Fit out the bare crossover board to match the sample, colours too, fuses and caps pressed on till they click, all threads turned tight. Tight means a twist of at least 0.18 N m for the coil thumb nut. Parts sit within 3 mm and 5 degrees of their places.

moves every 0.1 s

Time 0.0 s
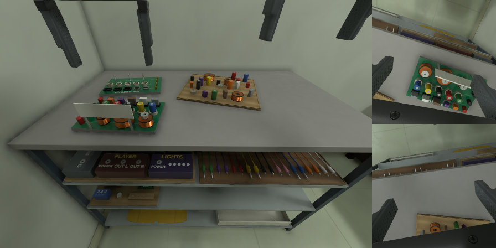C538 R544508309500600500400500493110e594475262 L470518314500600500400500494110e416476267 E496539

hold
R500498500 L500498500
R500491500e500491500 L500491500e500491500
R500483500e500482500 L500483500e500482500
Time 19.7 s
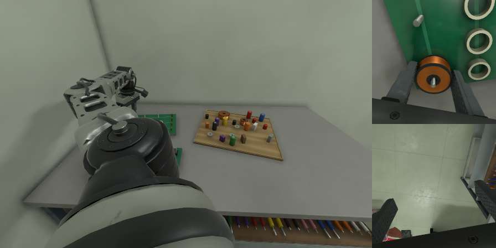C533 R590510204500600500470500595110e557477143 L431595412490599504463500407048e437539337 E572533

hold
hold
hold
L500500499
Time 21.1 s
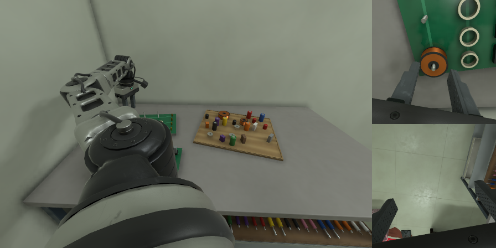C533 R590510204500600500470500595110e556477144 L433583411491600504468501405041e437536337 E572533

L541495485500474499500
L552499480499466498500
L559500478500462498500
L561500478500461498500
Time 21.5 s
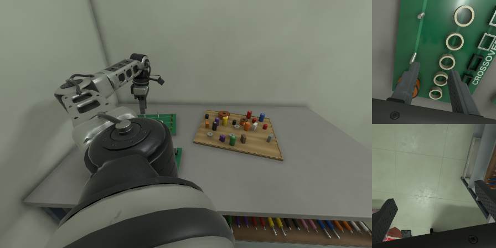C533 R590510204500600500470500595110e556477144 L454582403492600500514501401041e435537335 E572533

L562501478500461497500
L562501478500461497500
L561501478501460497500
L561500478501460498500
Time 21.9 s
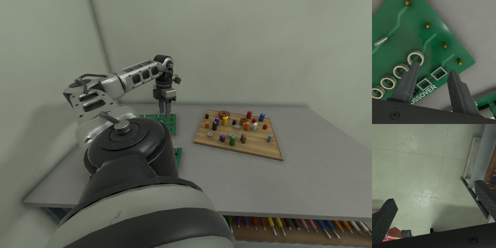C533 R590510204500600500470500595110e556477144 L481582393496600497567501426041e438537338 E572533

L561500479501461498500
L562500479501461498500
L561500479502460498500
L560501479502461499500
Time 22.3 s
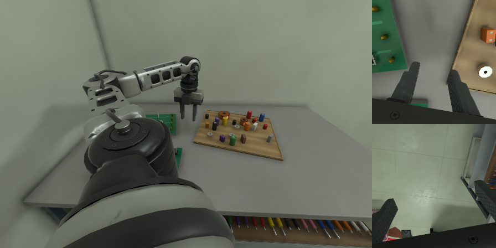C533 R590510204500600500470500595110e556477144 L507582383499600498597500476041e448536345 E572533

L555504481501464499500
L547507483501469499500
L531508489501479500500
L517507494500488500500
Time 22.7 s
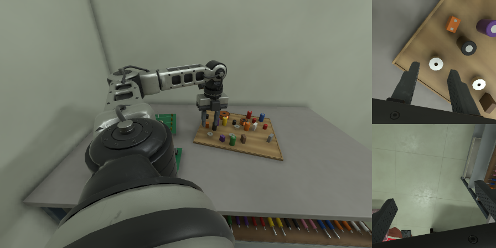C533 R590510204500600500470500595110e556477144 L527585376499600500598501519041e460534350 E572533

L507504498500495499500
hold
hold
L499502500
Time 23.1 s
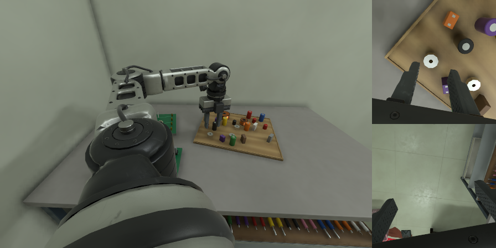C533 R590510204500600500470500595110e556477144 L529586375500600500597500524041e461534351 E572533

L498505500
L497514499
L497521499
L498522499
